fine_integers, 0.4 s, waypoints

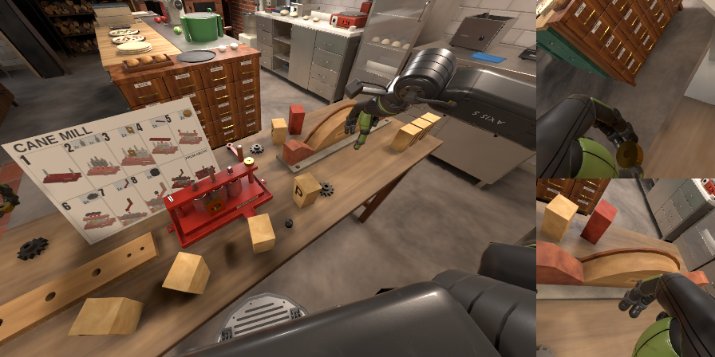R 457 -357 1005, 0 0 -100, 97 -26 0, 56, tips 15 11 124, 24 83 126, 6 82 125, -10 40 66, -21 39 59. L 506 606 908, 1 2 -100, -99 15 0, 22, tips 15 -28 124, 24 -64 126, 6 -65 125, -10 -42 56, -22 -42 51. Base. Camera 97 -17 1316, 64 -15 -75, -23 -97 0
45660,-35719,100545,-24918,-19119,4,5644,1513,1105,12426,2362,8251,12563,588,8248,12518,-993,4006,6623,-2106,3903,5943,50610,60648,90795,-20411,23626,173,2176,1505,-2778,12412,2441,-6392,12587,605,-6514,12531,-1042,-4197,5620,-2196,-4154,5091,0,0,0

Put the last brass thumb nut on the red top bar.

45671,-35721,100538,-24905,-19111,-17,5616,1502,1124,12427,2354,8269,12563,590,8294,12521,-997,4009,6567,-2163,3912,5894,50539,59596,100291,-20506,23646,92,723,1704,-4450,11884,2208,-5450,12328,583,-5651,12222,-1017,-4182,5645,-2127,-4072,5155,9,1,-2
